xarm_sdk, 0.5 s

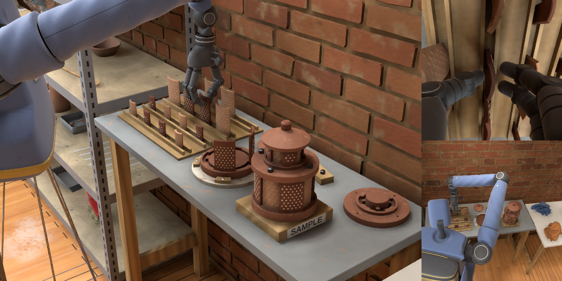R 636 141 102, -6 -2 -100, -92 -39 7, 20, tips 0 -22 177, 15 21 179, -15 20 178. Base. Camera 332 -1576 826, 16 88 -45, 98 -20 -3
arm.set_servo_cartesian([635.7, 140.8, 101.5, 176.2, 0.1, -67.1])
arm.set_gripper_position(112)
arm.move_thumb(0.0, -22.0, 176.8)
arm.move_index(15.2, 20.7, 178.6)
arm.move_middle(-15.2, 20.4, 178.0)
base.move(0.0, 0.0, 0.0)

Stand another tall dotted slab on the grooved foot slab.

arm.set_servo_cartesian([635.7, 140.8, 101.7, 176.2, 0.1, -67.1])
arm.set_gripper_position(10)
arm.move_thumb(0.0, -12.4, 176.8)
arm.move_index(15.2, 10.0, 178.1)
arm.move_middle(-15.2, 12.0, 178.0)
